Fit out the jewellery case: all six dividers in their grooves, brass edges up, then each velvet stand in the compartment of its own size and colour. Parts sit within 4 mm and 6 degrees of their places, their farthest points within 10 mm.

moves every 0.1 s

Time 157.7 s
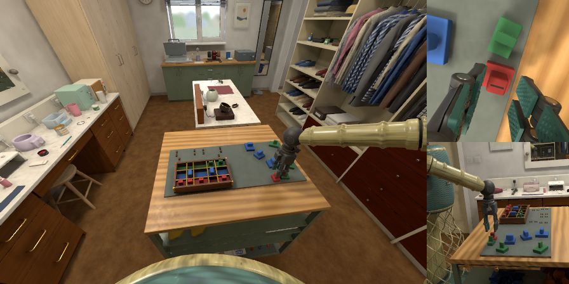C539 R588656382500600501509501400036e657541303

R500509500
R500509500
R499509500
R499508500
R499506500
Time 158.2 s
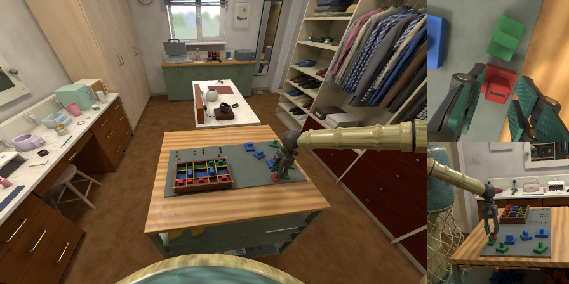C539 R588661383500600501509501400036e657543304

R500503500
R500501500
R499500499500501500464
R499500499
hold
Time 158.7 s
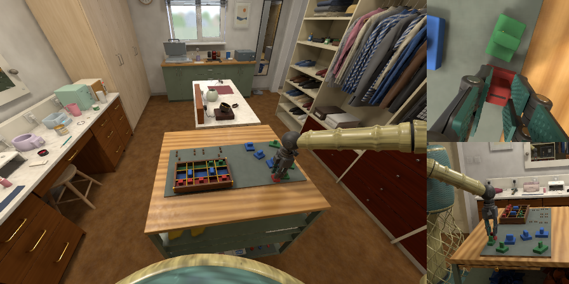C539 R588661382500600501508501400023e657544305

hold
hold
hold
R499491500
R499481500
R495468500
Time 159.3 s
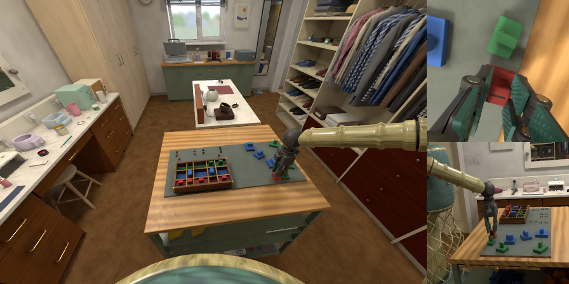C539 R588658382500600501508501400023e657542303

R489460499e500486492
R478459498500501499500
R466464497499505500500
R456474497499513500500
R451484497500521500500
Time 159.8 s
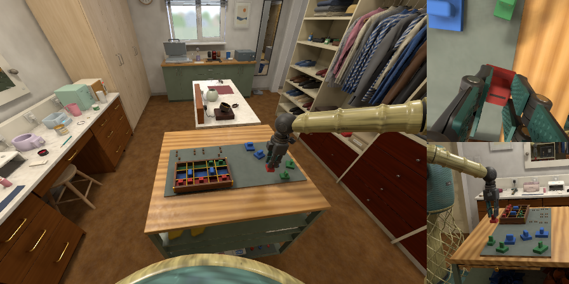C539 R571637381501600501494501400023e652532305

R449490496500527500500
R449492495500530501500
R448495495500532501500
R448497495500532501500
R447499495500533501500
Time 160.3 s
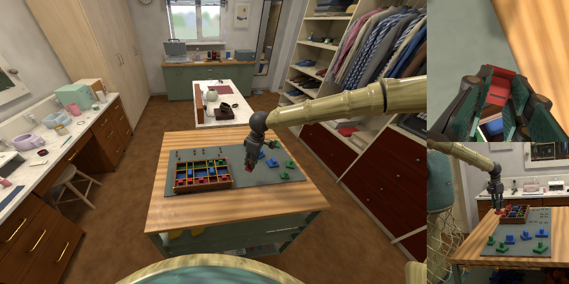C539 R543635378501600500441500419023e633521318

R448501496500533500500
R449503495500533500500
R449505495501532501500
R448507495501532501500
R449508496501530501500
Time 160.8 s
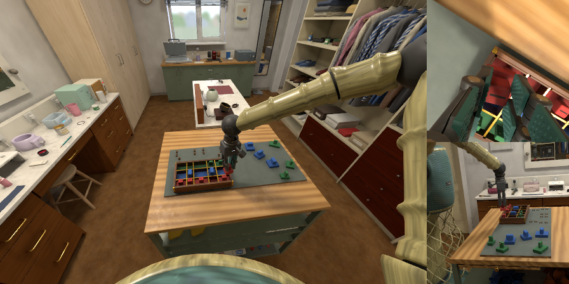C539 R516637376501600501405501467023e607513331

R452510496501523501500
R458512496500515501500
R471514497500508500500
R485513499
R495508499
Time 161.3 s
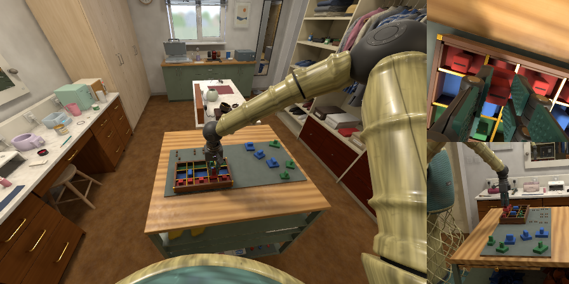C539 R499644374501600501401501487023e588513339

hold
hold
hold
R499503499
R499506498
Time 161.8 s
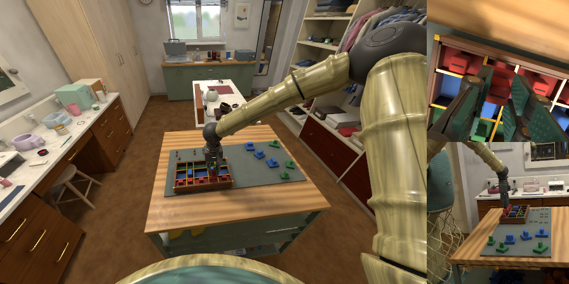C539 R499644374500600501401501487023e587514339

R500508498
R500508499
R500509500
R499509500500500501500
R499509500
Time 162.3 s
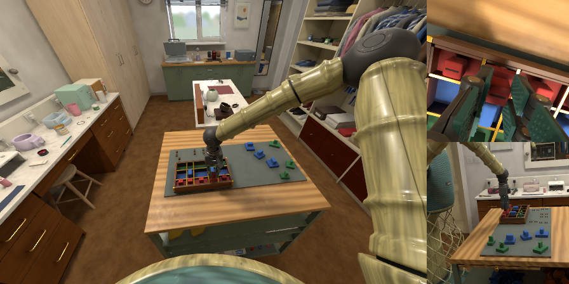C539 R499650374500600501401500487023e586516341

R500509500
R500510500
R500512500
R500512500
R500511500
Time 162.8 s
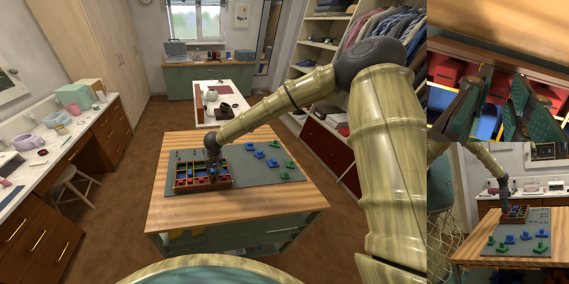C539 R499656374500600501401500487023e585519343

R500508500
R500505499
R500502499
hold
R500500500
hold
R500500500500500500510
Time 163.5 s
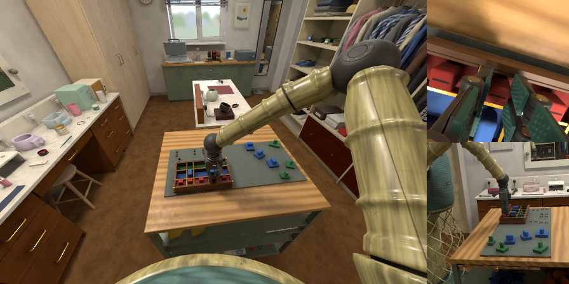C539 R499658374500600501401500487023e584521344

R500500500500500500509
hold
hold
R499498500
R500492500
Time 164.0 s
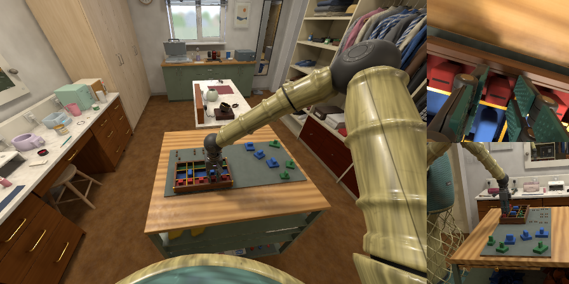C539 R499658374500600501401500487032e584521344

R504484502
R517478507
R531477511500500500508
R542481515
R546488517
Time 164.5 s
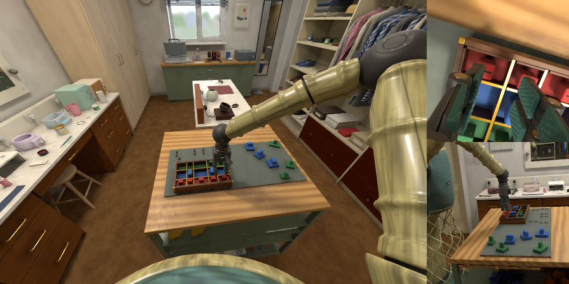C539 R509648377500600501401500486040e597517337

R547492519
R548492519500499499500
R548494519
R549495519
R549498519
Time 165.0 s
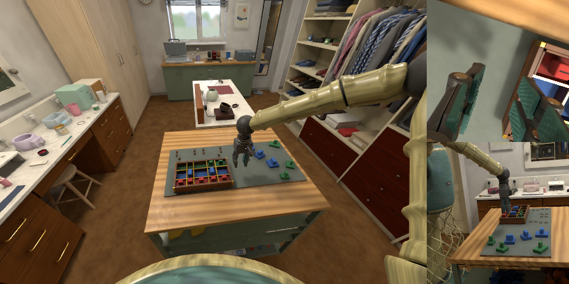C539 R537644389500600501401500485040e617519329

R549499519
R548501519
R548502519500499499500
R548505518
R548506518
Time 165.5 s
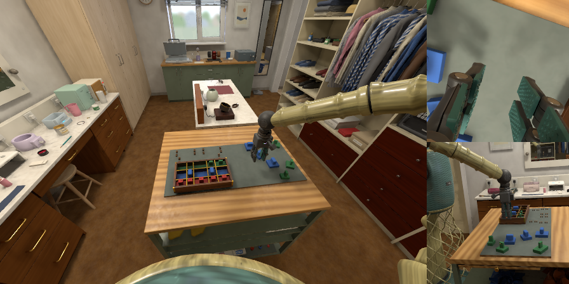C539 R564645399500600500401500485040e631525322

R548507519
R547508519
R544512517501499500500
R539514515
R526516510
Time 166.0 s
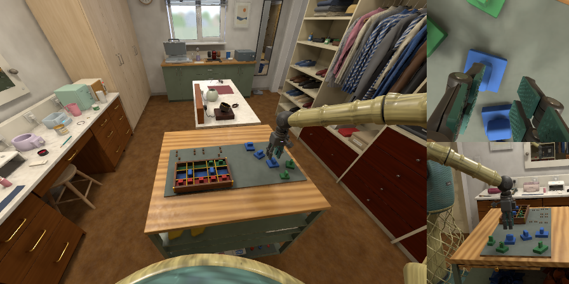C539 R588650409499600501401500484040e641534318

R512514505500500499500
R503508501
R499502500
hold
hold
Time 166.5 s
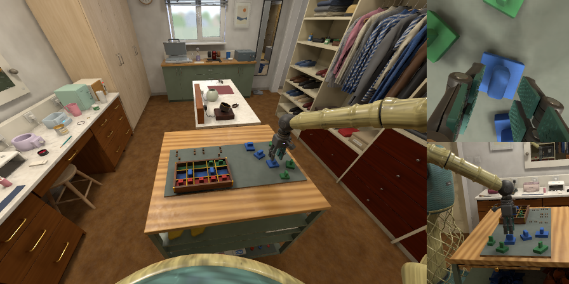C539 R592654410500600501401500484040e641536319

R499504500500500500494
R499508499
R499509499
R499508499
R499508500
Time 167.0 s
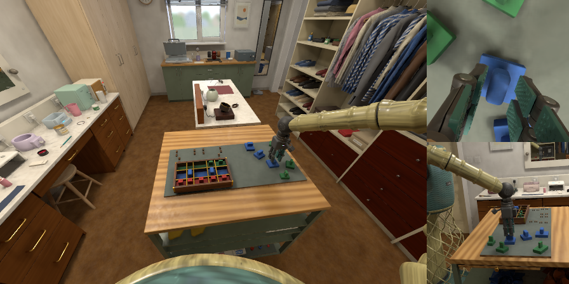C539 R591657410500600500401500484034e640538320

R499507500
R499506500
R500504500
hold
hold
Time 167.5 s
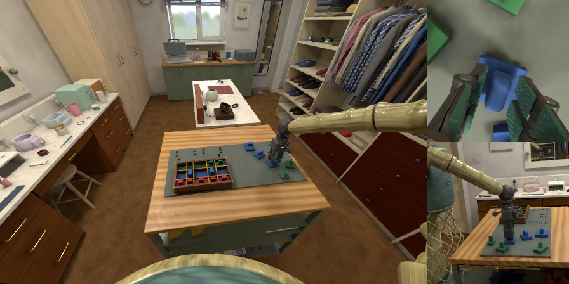C539 R591661410500600500401500484034e640539321

R499499500500500500466
hold
hold
hold
hold
hold
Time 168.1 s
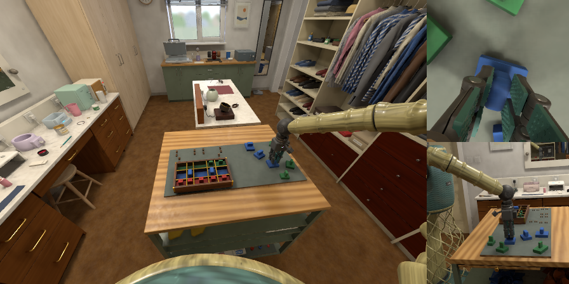C539 R591661410500600500401500484021e640539321

R500491499
R499480499
R495466499
R488458497
R475458494
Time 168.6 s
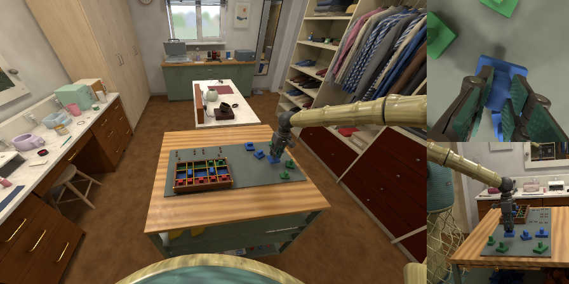C539 R589648409500600501401500484021e641533317

R464464491
R455475489
R450484488
R448490487499501500500
R448493487
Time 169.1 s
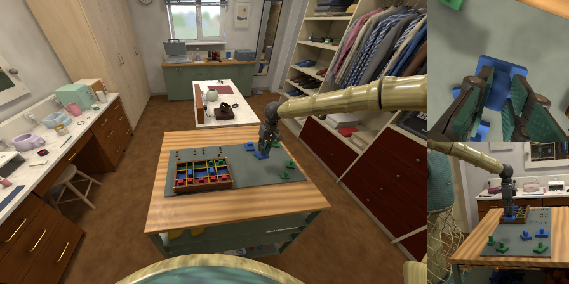C539 R566635403501600500401501484021e632522320

R447496487500501501500
R447499487
R447502487
R447505486500501500500
R448507487
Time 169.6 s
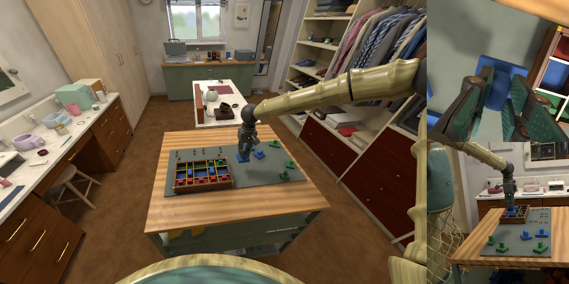C539 R537636396501600501401501486021e615517329

R448509486
R451511487
R456512489501500501500
R470513493
R484513496
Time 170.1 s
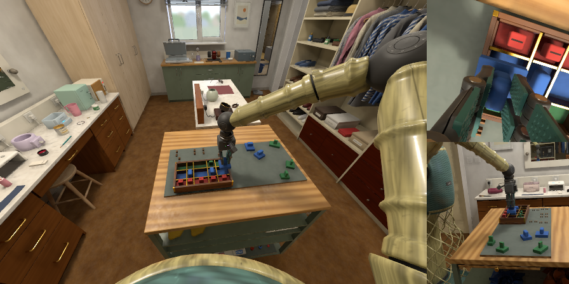C539 R514642390501600501401501486021e598517337

R494509498
hold
hold
hold
R500502499
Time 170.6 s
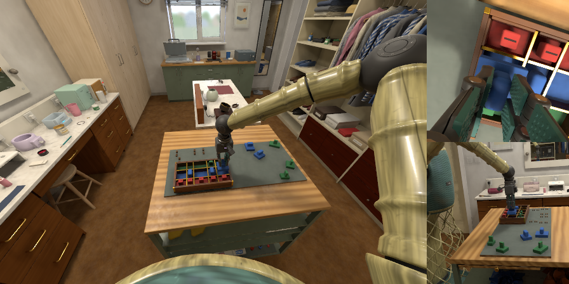C539 R512644389500600501401500486021e597518339

R500505499499501500500
R500508499
R500509500
R500509500
R500508499
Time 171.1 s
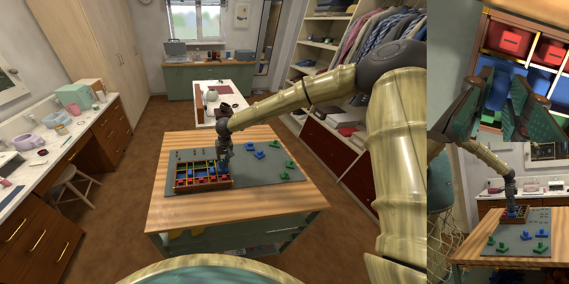C539 R512648389500600500401500487021e596521340

R500508499
R500509500
R499511500
R499512500
R500512500
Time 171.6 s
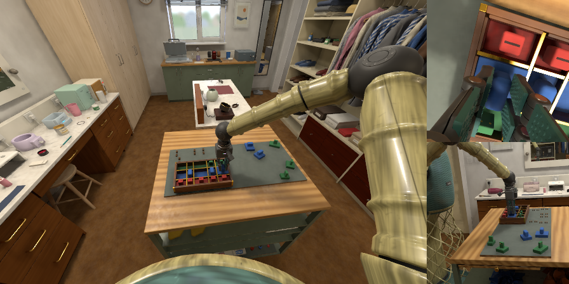C539 R512654389500600500401500487021e595524342

R500511500
R500508499
R500505499
R500502500
hold
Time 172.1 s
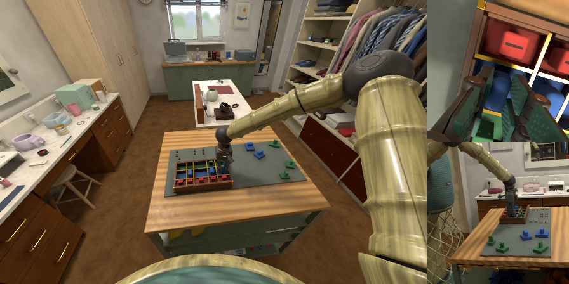C539 R512658389500600500401500487021e594526343

hold
hold
R500500500500500500510
R500500500500500500509
hold
hold
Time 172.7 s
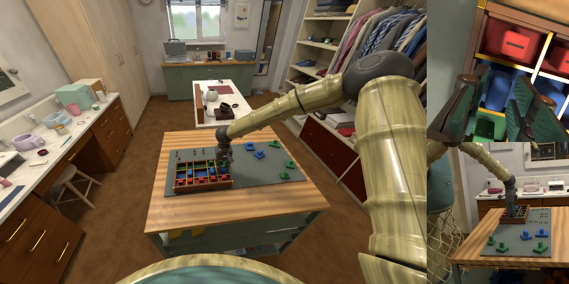C539 R512658389500600500401500487030e594526343

R499495499
R499487499
R505479503
R515474510500502500500
R527476517500508500510
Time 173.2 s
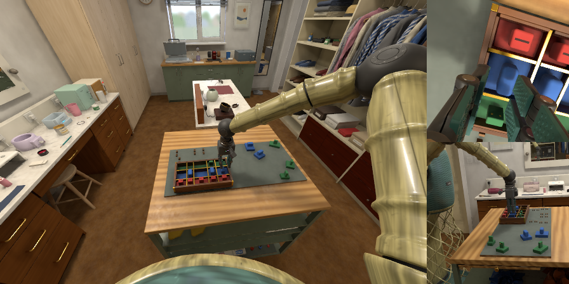C539 R517648392500600501401500490030e598522340

R538482523500515500500
R543488526500521500500e520494488
R545490529500526500500
R545493528500528500500
R546497528500529499500
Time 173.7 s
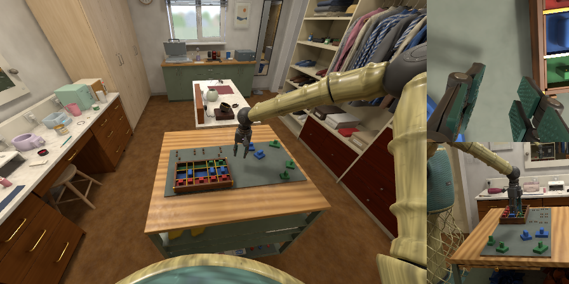C539 R537643405500600500404499528040e609520334

R546500528500529499500
R545502528500528500500
R544506527501528500500
R545509528501528499500
R542512526500523499500
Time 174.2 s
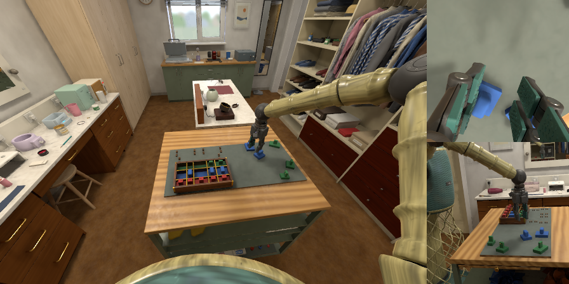C539 R564646422500600500435500576040e614524333

R538516525500516499500
R530519519500510499500
R517518510
R507513504
R501505501
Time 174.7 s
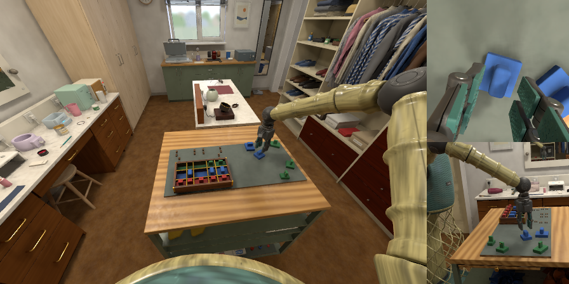C539 R576654429500600500445501584040e616532336

R499501499501500500500
hold
hold
R498503500500500500494
R497507500
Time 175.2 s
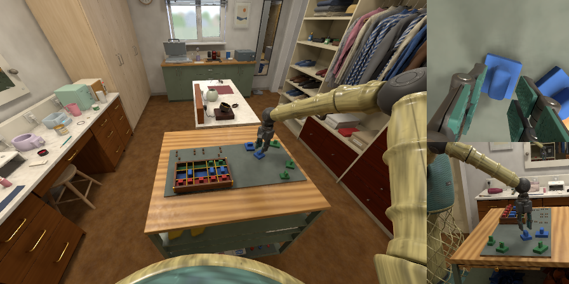C539 R575655428500600500446500584034e616533336

R498509500
R499508500
R500508500
R499508500
R499506499
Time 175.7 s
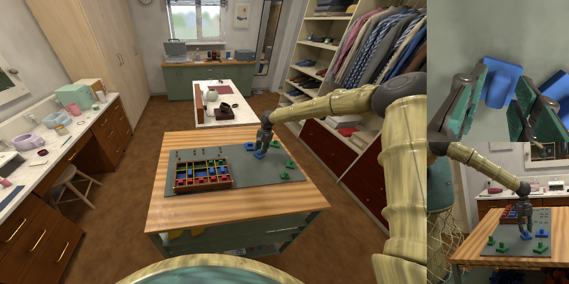C539 R575660429500600500446500584034e615535338

R499504499
R500501500500500501500
R500500500
hold
R499500500500500500466
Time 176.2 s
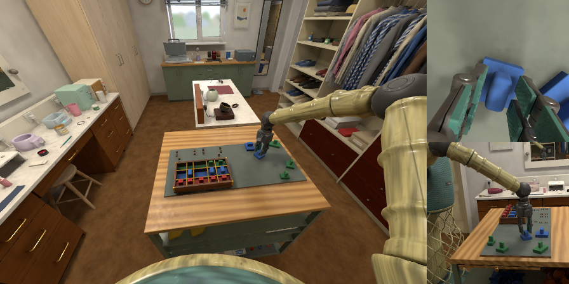C539 R575661429499600500446500584034e616536338

hold
hold
hold
hold
hold
R500490499
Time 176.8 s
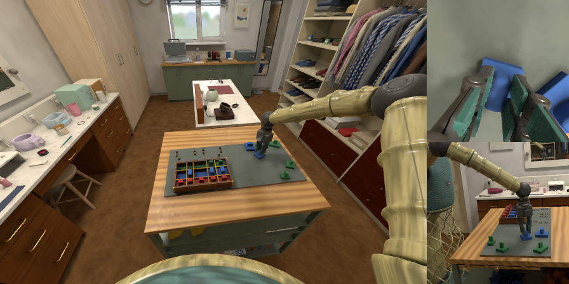C539 R575661429499600500446500584021e616536338

R499480499
R495467498
R488459496e496473491
R476459492500499499500
R465466486500498499500
